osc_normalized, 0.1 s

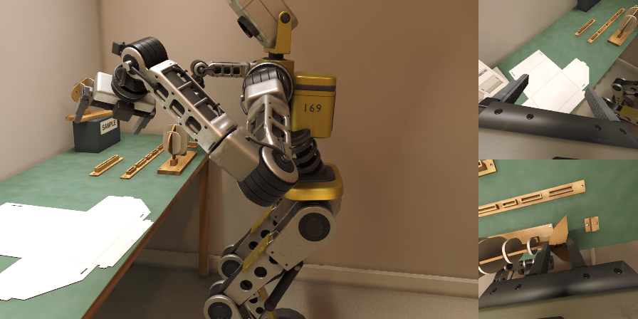R 388 -412 139, 19 0 -98, 2 -100 0, 33. L 363 369 276, 57 -50 -65, -79 -55 -27, 110. Base. Camera -3 1155 443, 11 -95 -28, -99 -13 4

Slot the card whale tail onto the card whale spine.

[0.005, 0.001, -0.006, -0.005, 0.050, 0.001, 1.00, 0.000, 0.000, 0.000, 0.000, 0.000, 0.000, -1.00, 0.000, 0.000, 0.000]
